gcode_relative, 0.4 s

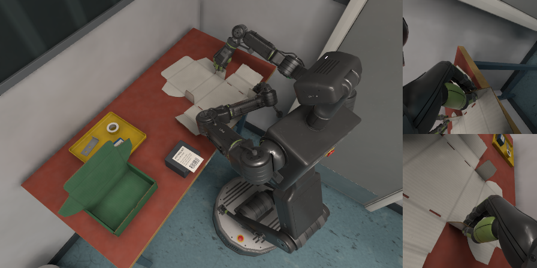R 617 -155 948, 15 -12 -98, -9 99 -13, 0, tips 15 37 125, 21 51 125, 4 52 126, -13 51 122, -28 50 110. L 377 -191 927, 55 10 -83, -18 98 0, 0, tips 15 -37 124, 22 -50 125, 4 -52 124, -13 -50 123, -28 -49 109. Base. Camera -99 580 1969, 39 -33 -86, -61 -79 3

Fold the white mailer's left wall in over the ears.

T1 G91 G1 X-7.2 Y1.0 Z2.3 A0.3 B-3.8 C0.1 S0.0
T1 M100 (thumb) 0.4 10.3 -5.2
T1 M100 (index) -0.9 -4.6 -2.2
T1 M100 (middle) 0.9 -3.6 -2.0
T1 M100 (ring) 0.9 -2.4 -0.7
T2 G91 G1 X0.4 Y0.7 Z-0.8
T2 M100 (thumb) 1.0 -3.4 -1.3
T2 M100 (index) 0.4 1.4 -0.6
T2 M100 (ring) 0.7 1.5 0.6
